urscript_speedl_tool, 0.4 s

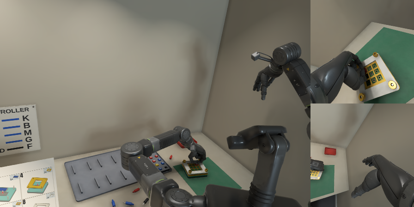R 499 305 945, 0 100 0, 14 0 99, 96, tips 15 -12 123, 21 106 124, 4 106 125, -13 107 122, -28 104 102. L 307 765 1008, 5 100 0, -96 5 -29, 0, tips 18 -38 106, 20 -53 107, 7 -45 64, -10 -42 57, -21 -41 52. Base. Camera 1599, 4 39 92, 99 -10 0

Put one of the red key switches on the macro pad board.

speedl(in_tool([0.000, 0.000, 0.000, 0.00, 0.00, 0.00]), a=5) # right
rq_move(0) # right
set_thumb([0.000, 0.000, 0.000]) # right
set_index([0.000, 0.000, 0.000]) # right
set_middle([0.000, 0.000, 0.000]) # right
set_ring([0.000, 0.000, 0.000]) # right
set_little([0.000, 0.000, 0.000]) # right
speedl(in_tool([0.000, 0.000, 0.000, 0.00, 0.00, 0.00]), a=5) # left
rq_move(255) # left
set_thumb([0.000, 0.008, 0.004]) # left
set_index([0.000, -0.008, 0.004]) # left
set_middle([0.000, 0.000, 0.000]) # left
set_ring([0.000, 0.000, 0.000]) # left
set_little([0.000, 0.000, 0.000]) # left
set_base([0.000, 0.000, 0.000])
